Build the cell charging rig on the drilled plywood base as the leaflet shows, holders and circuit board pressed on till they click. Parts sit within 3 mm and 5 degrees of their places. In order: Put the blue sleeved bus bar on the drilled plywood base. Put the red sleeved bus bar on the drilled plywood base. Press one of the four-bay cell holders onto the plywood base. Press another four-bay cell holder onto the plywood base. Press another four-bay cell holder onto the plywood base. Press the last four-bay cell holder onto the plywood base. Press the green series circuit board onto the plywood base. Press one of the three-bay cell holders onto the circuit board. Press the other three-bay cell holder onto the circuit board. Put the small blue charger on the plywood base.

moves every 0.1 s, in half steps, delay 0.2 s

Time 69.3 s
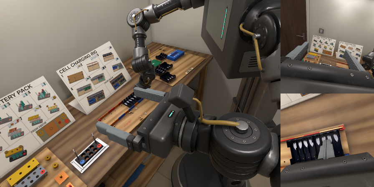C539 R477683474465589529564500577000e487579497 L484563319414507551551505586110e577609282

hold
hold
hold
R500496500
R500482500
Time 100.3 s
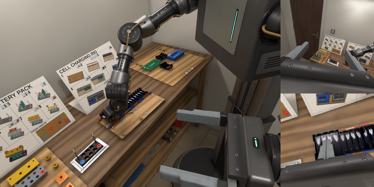C539 R438675426453579540564500577000e481577440 L508563298405507531532505595110e606609281

hold
R500502502500498502500
R498506502
R500510502
R500512502
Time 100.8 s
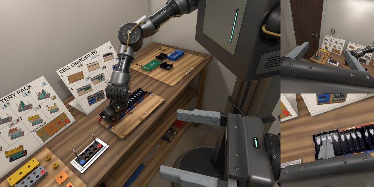C539 R438676426452579539563500577000e481578440 L508563298405507531532505595110e606609281

R500512502e504516506
R500512502e505518508
R502514502e504516506
R502512502
R502508502
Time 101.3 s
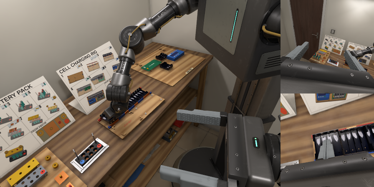C539 R438679426452579539563500577000e482581440 L508563298405507531532505595110e606609281

hold
hold
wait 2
R502502502
R502504502500502500500
R502508502
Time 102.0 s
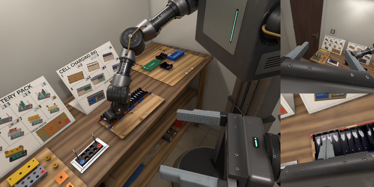C539 R438680427452579539563500577000e482582441 L508563298405507531532505595110e606609281

R500508500e504512506
R500510500e505514510
R500512500
R500514500
R500518502498500498500
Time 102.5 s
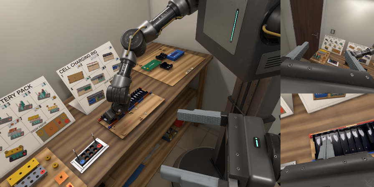C539 R438682427452578540564500577000e483585441 L509563298405507531532505595110e606609281

R500520502
R500522502
R500522500
R498502500500500500500
R498502502500500498500
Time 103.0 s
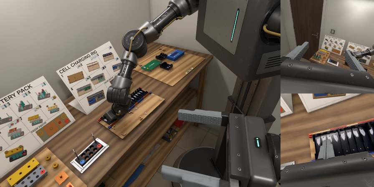C539 R438683427452578540564501577000e484586441 L509563298405507531532505595110e606609282

hold
hold
hold
hold
R498502502498500498510
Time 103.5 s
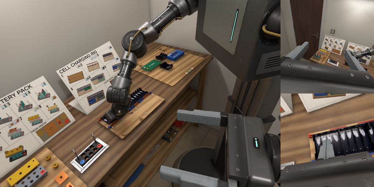C539 R438683427452578540564500577000e484586441 L509563297405507531532505595110e606609281

hold
R500502500
hold
R502498500
R500486500
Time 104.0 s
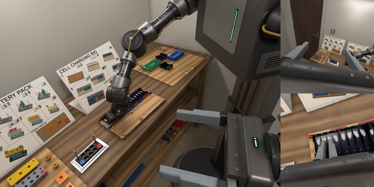C539 R438683427453579539564500577010e484586441 L508563298405507531532505595110e606609281

R500470502
R503456510498496498500
R507452522498490496500
R515456541496482494500
R526466562493476492500
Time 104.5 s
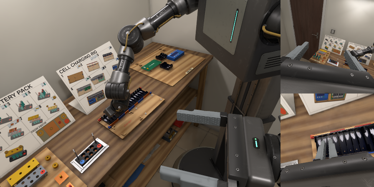C539 R439677428452580537562500578010e480582444 L508563297405507531532505595110e606609281

R534476582493472488500
R538484590493468486500
R542488593493468486500
R546492593495468486500e498478650
R545494595495468486500e513480656
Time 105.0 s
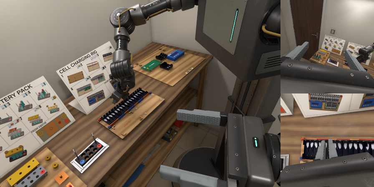C539 R446670445452585522543501590010e470570471 L508563298405507531532505595110e606609281

R545496597495468486500e531488664
R545496597497468486500e547492667
R545498597497468486500
R545498597497468486500e575488655
R545498597497468486500e588488648
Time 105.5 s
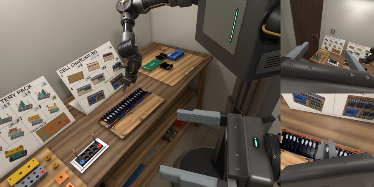C539 R457668469459591507516500599010e475566509 L508563298405507531532505595110e606609282

R547498597499470486500e593488630
R547498601499470488500e594478610
R547500599501468488500e591476594
R547500599501468486500e594480584
R547502599501468486500e593484572
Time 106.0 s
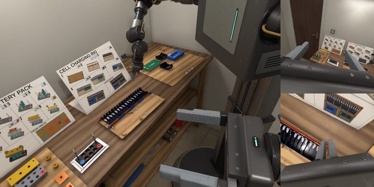C539 R469667493469595496490501599010e495562543 L508563298405507531532505595110e606609281

R545502599503470488500e586480562
R545500599503468488500
R547500601505468488500
R547502601505468488500
R547504601507470487500
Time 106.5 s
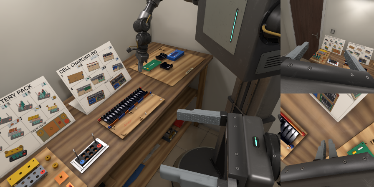C539 R480668518482598491463501593010e517557561 L508563298405507531532505595110e606609282

R547504601507470487500
R545504601507470487500
R542506593507472489500
R538506584507474491500
R531508570506478494500
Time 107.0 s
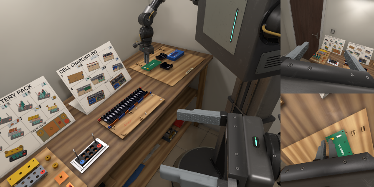C539 R493669546495600494438501579010e533553568 L508563298405507531532505595110e606609281

R526508558506484496500
R521510545506486496500
R517510537504490496500
R510512527504492498500
R507514520502494498500
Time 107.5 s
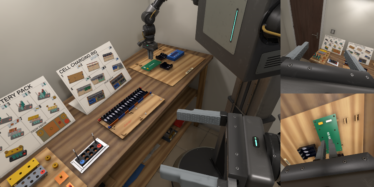C539 R499671560500600498427501569010e536552569 L508563298405507531532505595110e606609281

R503510510
hold
hold
R502500498
hold
R500502500502500500540
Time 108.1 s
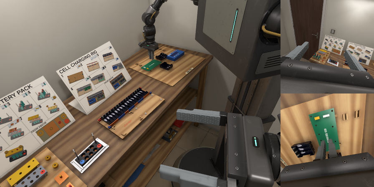C539 R500673563501600499425502567010e536553569 L508563298405507531532505595110e606609281

R498508498502500500540
R498512496502500500540
R498514496500500502540
R498516496500500502540
R498518494502500502540
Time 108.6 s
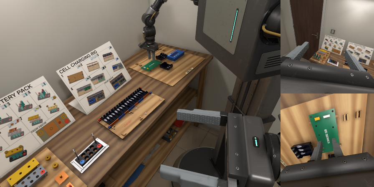C539 R500674562501600500425501567037e534553568 L508563298405507531532505595110e606609281

R496518494502500502530
R498518496
R500518498
R500518500
R502516500
